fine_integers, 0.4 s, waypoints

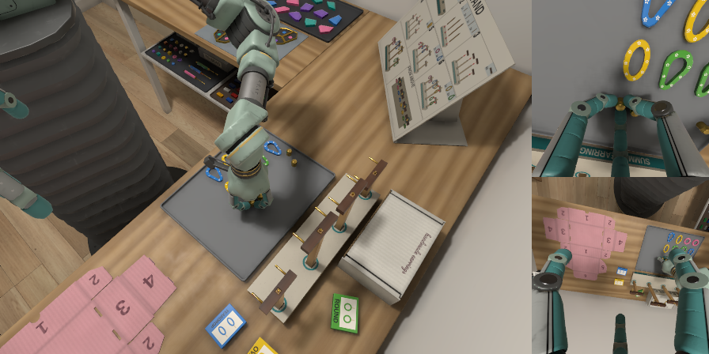R 452 23 436, 0 0 -100, 0 100 0, 142, tips 0 -82 147, 71 41 147, -71 41 147. L 423 309 21, 0 0 -100, -91 41 0, 11, tips 0 14 147, 12 -6 147, -12 -7 147. Base. Camera 742 191 690, -46 23 -86, 50 87 -3
45247,2256,43559,2,-31395,33,14210,0,-8182,14668,7069,4079,14675,-7069,4080,14674,42260,30945,2135,17023,-26365,18,1118,0,1364,14721,1203,-638,14720,-1180,-658,14722,0,0,0

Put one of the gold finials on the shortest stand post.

45260,2232,43559,0,-31406,17,14210,0,-8180,14669,7068,4079,14675,-7068,4079,14675,42808,34880,6886,16661,-26398,406,0,0,999,14606,737,-321,14490,-725,-402,14502,10,-7,0
